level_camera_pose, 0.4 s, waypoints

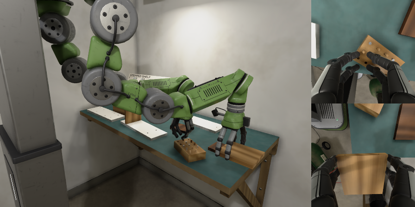R 287 373 679, 0 100 0, 70 0 71, 113, tips 19 -68 148, 18 62 148, -18 62 148, -18 -67 147. L 132 428 911, 0 100 0, 81 0 -59, 15, tips 18 16 146, 18 -16 146, -18 -16 146, -18 16 146. Base. Camera 503, 0 28 96, 100 0 0
R572593420500600500570500571113t500500500i500500500m500500500r500500500 L533607478500600500581500441015t500500500i500500500m500500500r500500500 B500500500

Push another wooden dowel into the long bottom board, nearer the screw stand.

R572593420500600500570500571099t500539502i500434488m500434489r500573489 L533613477500600500581500441015
